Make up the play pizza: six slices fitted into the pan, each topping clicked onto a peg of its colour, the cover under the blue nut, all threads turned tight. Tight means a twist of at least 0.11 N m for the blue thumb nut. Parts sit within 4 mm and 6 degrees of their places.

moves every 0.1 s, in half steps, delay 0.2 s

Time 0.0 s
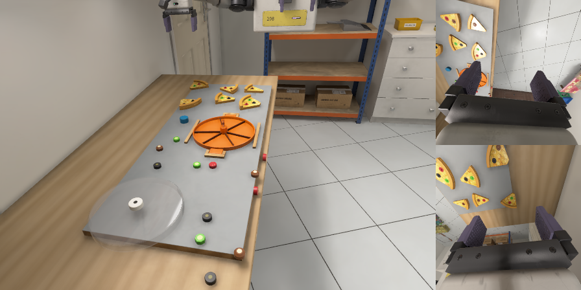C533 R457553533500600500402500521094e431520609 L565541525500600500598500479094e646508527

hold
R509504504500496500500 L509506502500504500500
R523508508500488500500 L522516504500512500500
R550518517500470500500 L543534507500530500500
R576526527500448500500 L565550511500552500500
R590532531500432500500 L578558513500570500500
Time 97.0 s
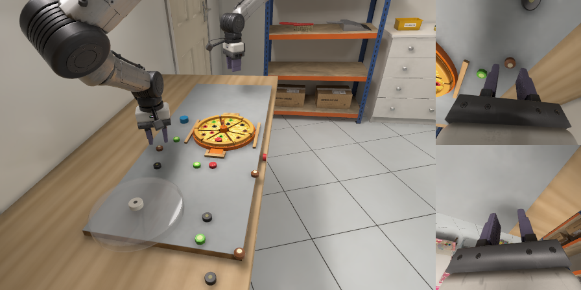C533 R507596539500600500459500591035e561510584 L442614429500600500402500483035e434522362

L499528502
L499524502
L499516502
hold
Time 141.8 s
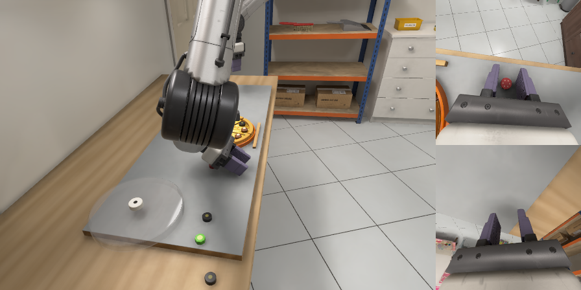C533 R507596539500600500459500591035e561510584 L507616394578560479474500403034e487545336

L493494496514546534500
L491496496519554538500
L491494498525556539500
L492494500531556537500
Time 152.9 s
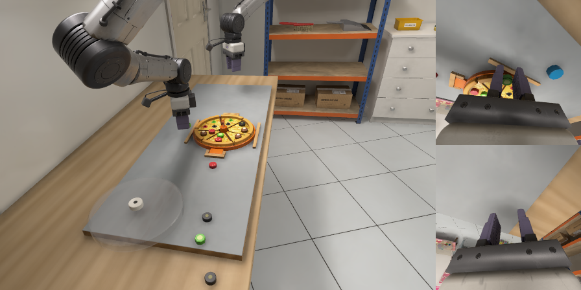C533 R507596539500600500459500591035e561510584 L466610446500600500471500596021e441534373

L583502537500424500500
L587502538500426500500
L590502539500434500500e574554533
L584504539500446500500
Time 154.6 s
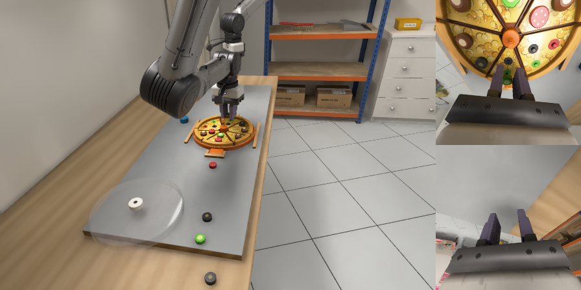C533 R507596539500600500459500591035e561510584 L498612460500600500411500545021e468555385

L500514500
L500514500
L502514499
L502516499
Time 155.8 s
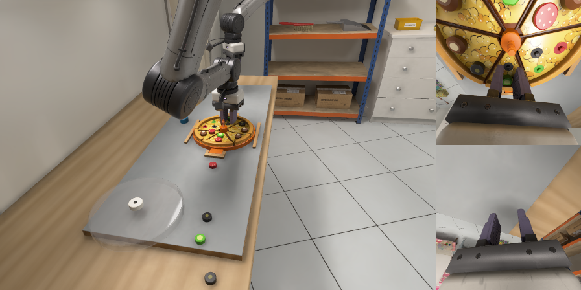C533 R507596539500600500459500591035e561510584 L498616460500600501411500545021e469556385

hold
hold
hold
hold
L502482499
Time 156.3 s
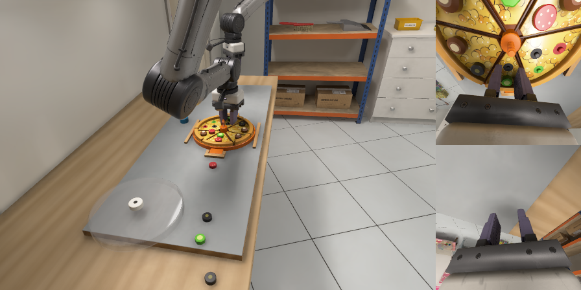C533 R507596539500600500459500591035e561510584 L498617460500600500411500545026e469556385

L500464494500502500508
L494450464500520500500
L487446431500544500500
L482464399500564500500
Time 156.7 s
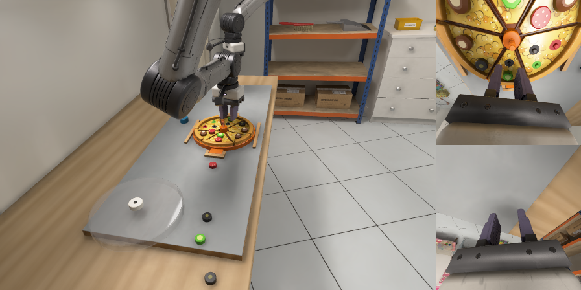C533 R507596539500600500459500591035e561510584 L498610457500600500413500550026e466554382

L482486383500576500500e432440419
L483498380500584500500
L480500383500586500500
L482502383498584501500
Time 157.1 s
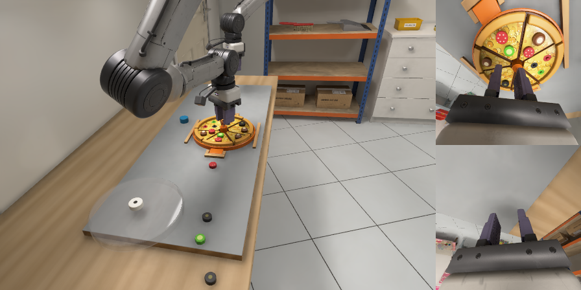C533 R507596538500600500459500591035e561510584 L494605434500600500451499587033e452542365

L481504381498580501500
L483520388499570498500e497442414
L485538402499556498500e527464411
L493544438500532500500e531490446
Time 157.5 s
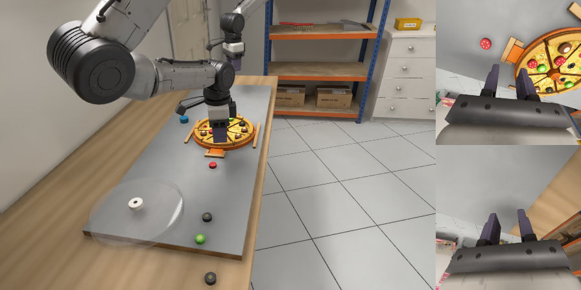C533 R506596539500600500459500591035e561510584 L489607409500600500508500600034e446528348

L497540474
L498524499
hold
hold
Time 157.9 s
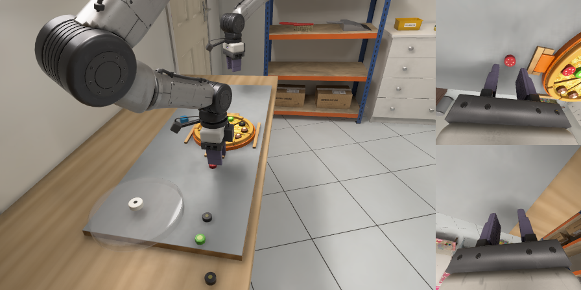C533 R507596539500600500459500591035e561510584 L488615401500600500522500598034e450527341

hold
hold
hold
hold
L500510500
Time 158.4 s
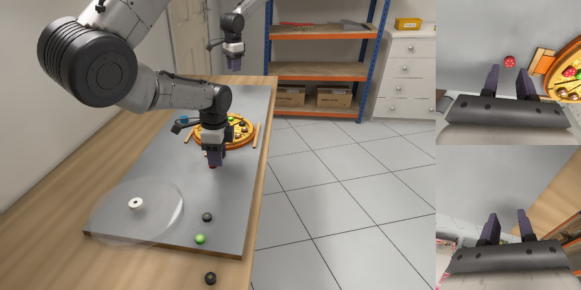C533 R507596539500600500459500591035e561510584 L488615401500600500522500598034e450527342

L498520501
L498526501
L500522500
L500514500
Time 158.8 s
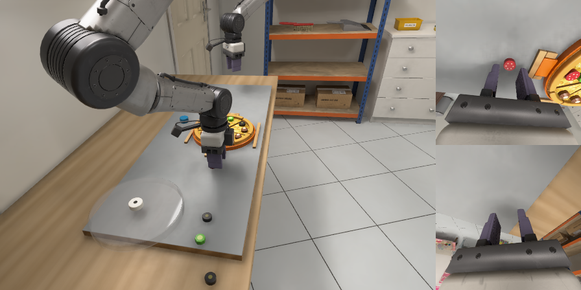C533 R507596539500600500459500591035e561510584 L488618401500600500522500598034e450528343

hold
hold
L500500500500500500478
hold
hold
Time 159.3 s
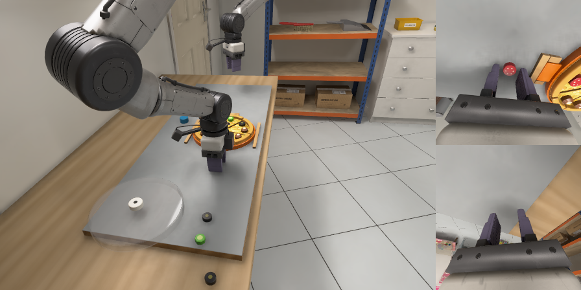C533 R507596539500600500459500591035e561510584 L488620401500600500522500598034e451529343

hold
hold
hold
hold
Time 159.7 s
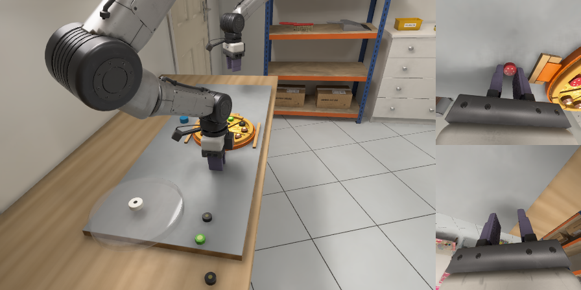C533 R507596539500600500459500591035e561510584 L488620401500600500522500598021e451529343

hold
L500484500
L498466509
L494454539
L489454574
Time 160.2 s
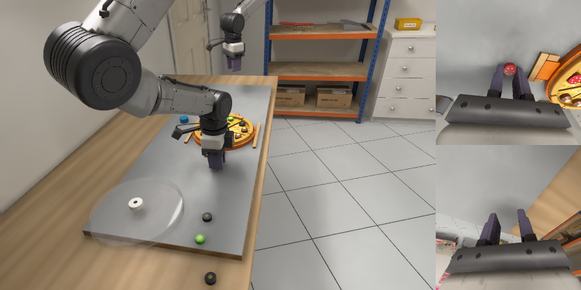C533 R507596538500600500459500591035e561510584 L488616402500600500522500598021e450528343

L485470604500498500500
L483490619
L481498624498496501500
L481500624500496500500
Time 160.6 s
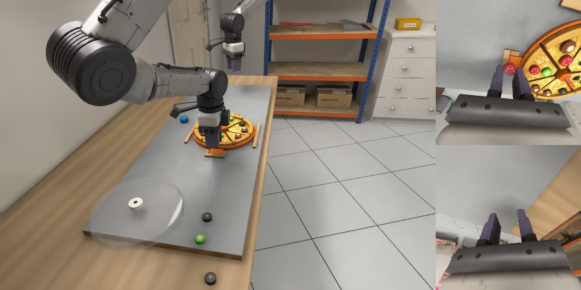C533 R507596539500600500459500591035e561510584 L486610421500600500521500598021e445533357

L483502617
L486504606500498500500
L489506578
L493510548
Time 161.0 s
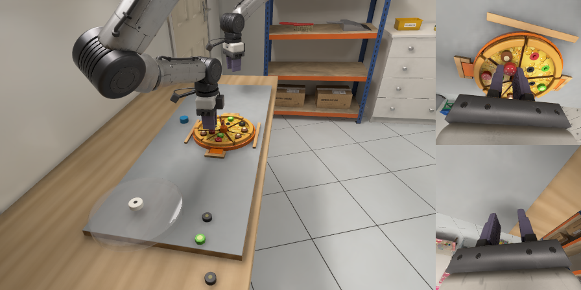C533 R507596539500600500459500591035e561510584 L482610446500600500519500598021e444538379

L497508518
hold
L500500500
hold
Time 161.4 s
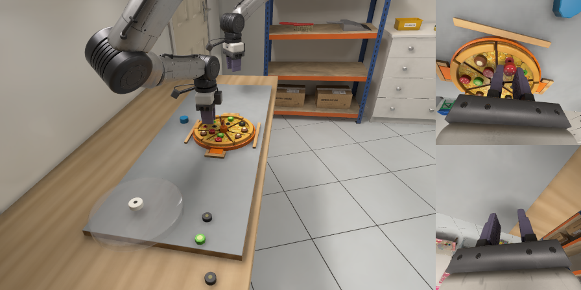C533 R507596539500600500459500591035e561510584 L481612453500600500518500598021e444539385

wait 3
L498508501
L498514499
L498516499
L500514500
L500512500
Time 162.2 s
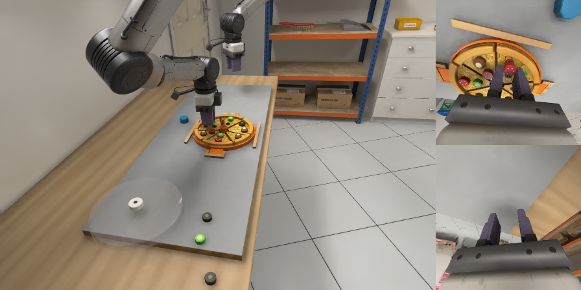C533 R507596539500600500459500591035e561510584 L481614453500600500518500598021e445540385

L500514500
L500514500
L500512500
L500512500
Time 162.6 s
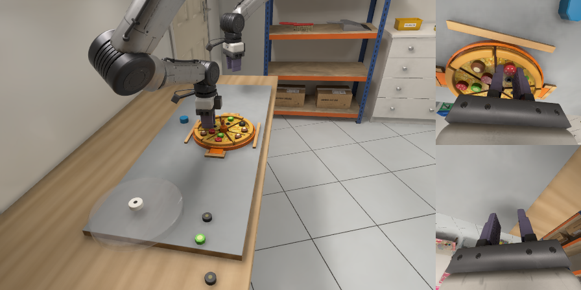C533 R507596539500600500459500591035e561510584 L481616453500600500518500598021e446540385

hold
hold
L500506500
L500502500500500500510
L500502500500500500505
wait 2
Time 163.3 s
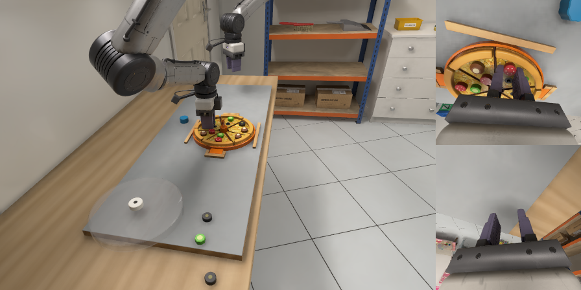C533 R507596539500600500459500591035e561510584 L481616453499600500518500598021e446540385

hold
hold
hold
hold
hold
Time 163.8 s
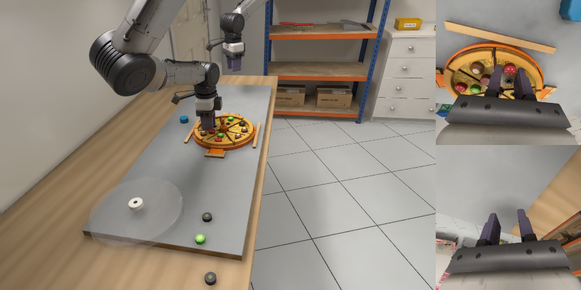C533 R507596539500600500459500591035e561510584 L481617453500600500518500598026e446540385

hold
L500482500
L500468494500500500508
L501466460500504500500
L501474421500508500500
L503486391500512500500e484466411
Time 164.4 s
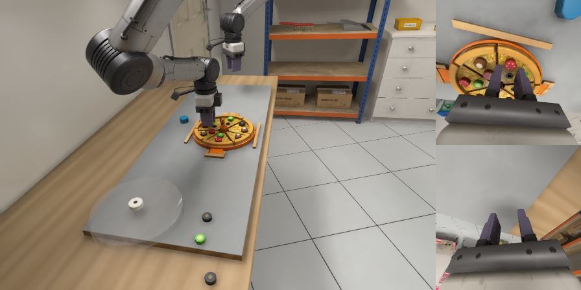C533 R507596539500600500459500591035e561510584 L481611450500600500519500598026e444538382

L504496379499514498500
L503500377499518498500
L503500377500520500500
L503500377500520500500
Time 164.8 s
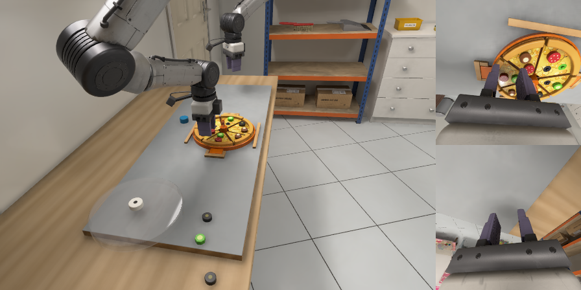C533 R507596539500600500459500591035e561510584 L481609425500600500530500595034e441530361

L503500377498520501500e533456389
L503500377498522501500e557456376
L505502376500522500500e559448384
L502502375500522500500e560440396
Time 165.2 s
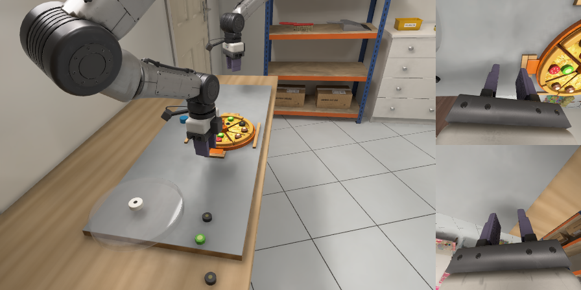C533 R506596539500600500459500591035e561510584 L481609402500600500542500591034e445523344

L501500375500522500500e562434404
L503500377500522500500e569432412
L505500376500522500500
L503500377500518500500
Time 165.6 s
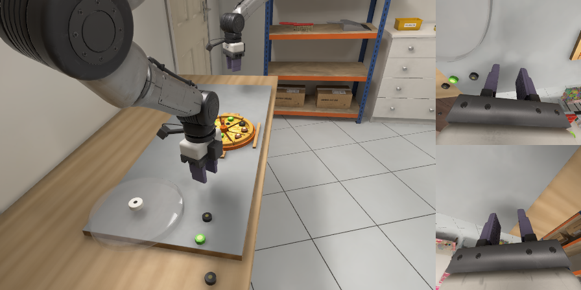C533 R507596539500600500459500591035e561510584 L481610372500600500559500581034e461507316

L501500377500516500500e554434450
L503504383500514500500
L504510395498512501500
L499522436
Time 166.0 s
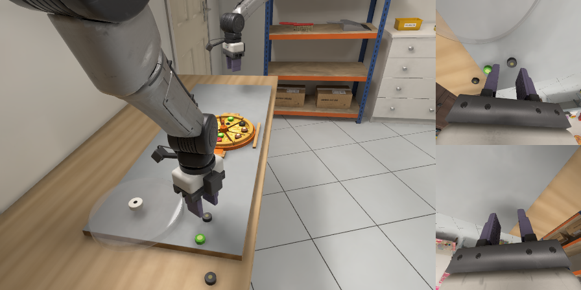C533 R507596539500600500459500591035e561510584 L482610349500600500568500574034e470496307

L501528473500502500500
L501522496
L500508500
hold
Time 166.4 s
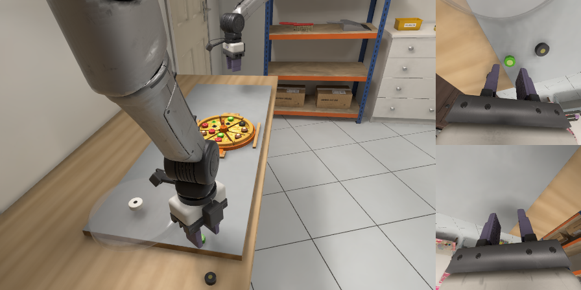C533 R507596539500600500459500591035e561510584 L482614337500600500571500571034e474493304

hold
hold
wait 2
L500510500
L500520500
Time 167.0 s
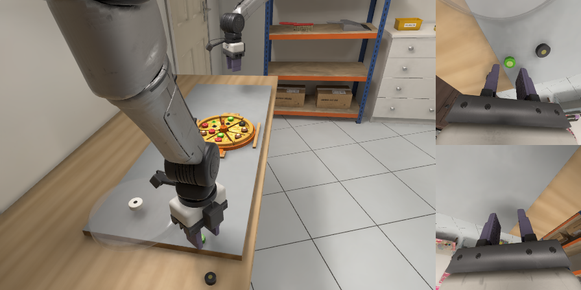C533 R507596539500600500459500591035e561510584 L482615337500600500571500571034e473494305

L502524501
L502522501
L500514500
L500506500
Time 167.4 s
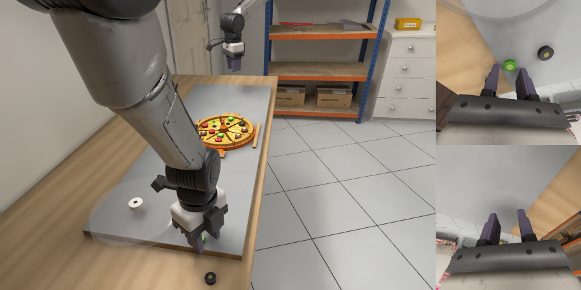C533 R507596539500600500459500591035e561510584 L482618337500600500571500571034e472496306

hold
L499500498500500500478
hold
hold
hold
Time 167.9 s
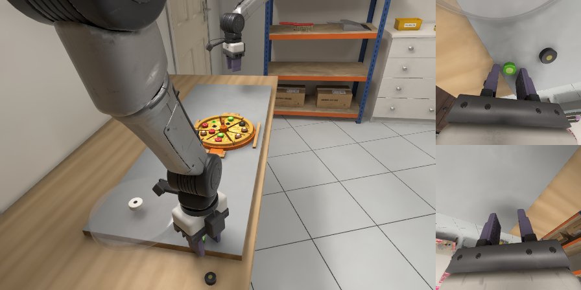C533 R507596539500600500459500591035e561510584 L482620337500600500571500571034e472498307

hold
hold
hold
hold
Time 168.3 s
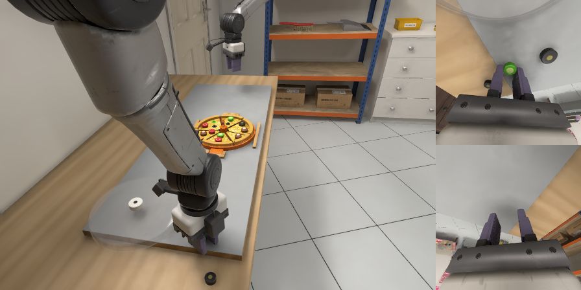C533 R507596539500600500459500591035e561510584 L482620336500600500571500571021e472498307

L500484500
L501466502500502500500
L500440515
L499426535500504500500
L501448572500508500500
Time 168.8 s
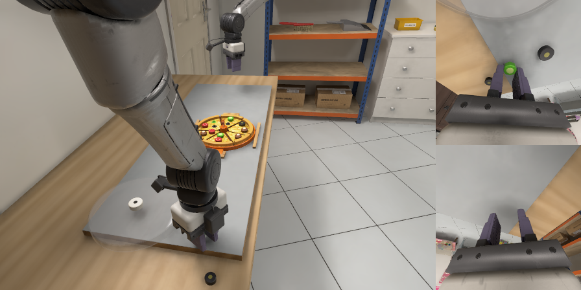C533 R507596539500600500459500591035e561510584 L482615337500600500571500570021e474492304

L502482605500512500500
L502500626500516500500
L502500626500516500500e444572551
L503500622500516500500
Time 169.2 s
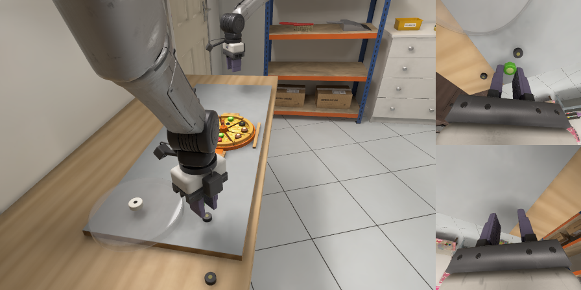C533 R507596538500600500459500591035e561510584 L482606351500600500575500566021e472493305

L501500622500518500500
L503500624502520499500
L501500624502520499500
L501500624500520500500
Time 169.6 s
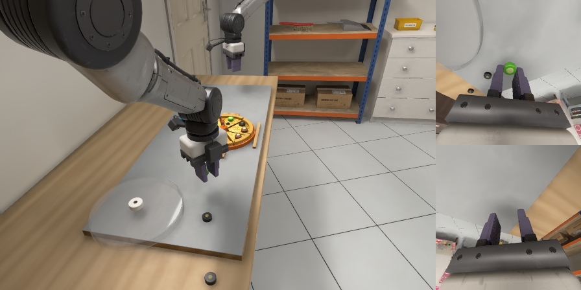C533 R507596539500600500459500591035e561510584 L483606381500600500584500555021e458513322

L503500622500520500500
L503500624500518500500
L501500622500518500500
L501500622500518500500
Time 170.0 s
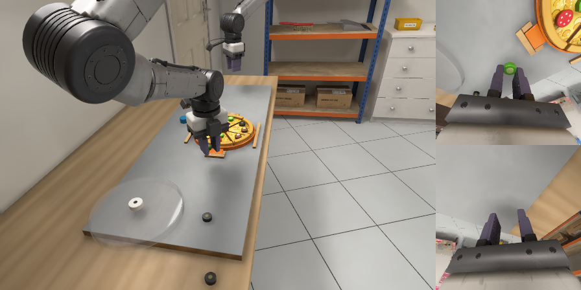C533 R507596539500600500459500591035e561510584 L484606407500600500591500542021e449528344

L501500624500516500500
L503500622500516500500
L502500620502514499500
L502508612502510499500
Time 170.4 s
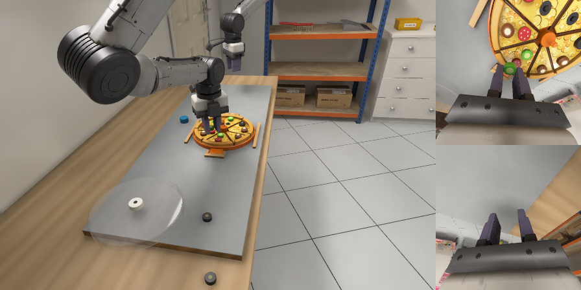C533 R507596539500600500459500591035e561510584 L485606434500600500595500530021e444536371

L503516599500506500500
L503526562
L501530527
L499520502
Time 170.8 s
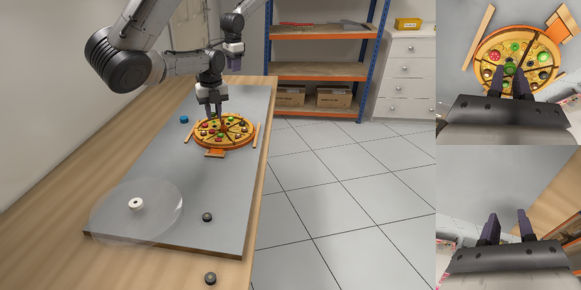C533 R507596539500600500459500591035e561510584 L486608456500600500597500523021e445540390

hold
hold
L500500500
hold
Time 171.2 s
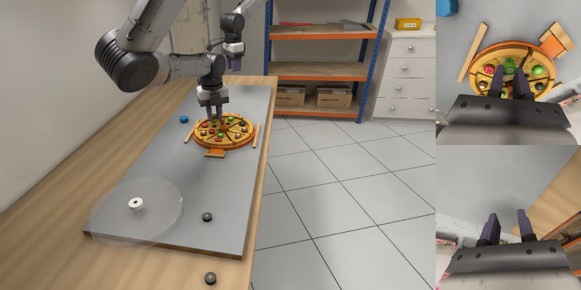C533 R507596539500600500459500591035e561510584 L486612458500600500597500523021e446541391

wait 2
L500506500
L499512498
L499516498
L500514500
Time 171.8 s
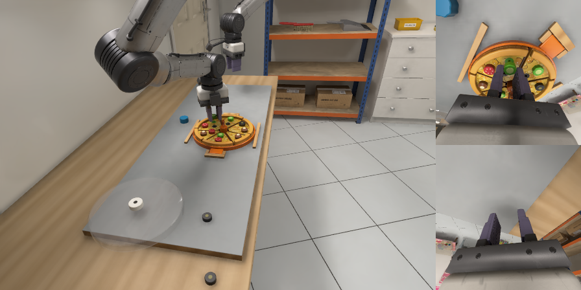C533 R507596539500600500459500591035e561510584 L486613458500600500597500523021e447541391

L501514502
L500514500
L500514500
L500512500
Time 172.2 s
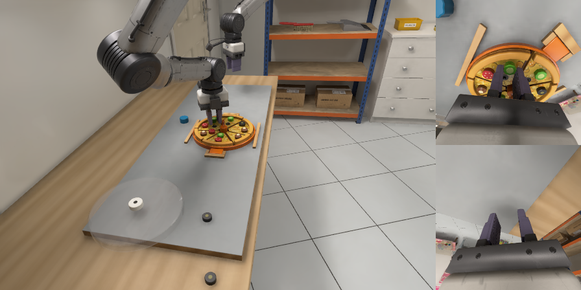C533 R507596539500600500459500591035e561510584 L486616458500600500597500523021e448542391

hold
hold
L500506500
L500502500500500500510
L500500500500500500505
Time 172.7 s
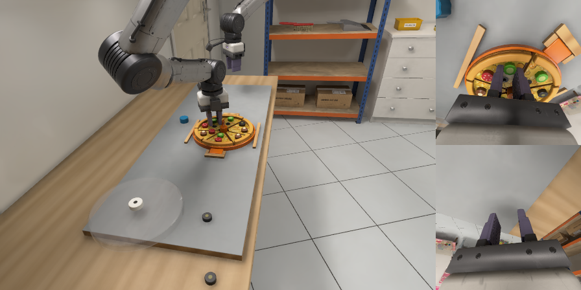C533 R507596539500600500459500591035e561510584 L486616458500600500597500523021e448542391

hold
hold
hold
hold
hold
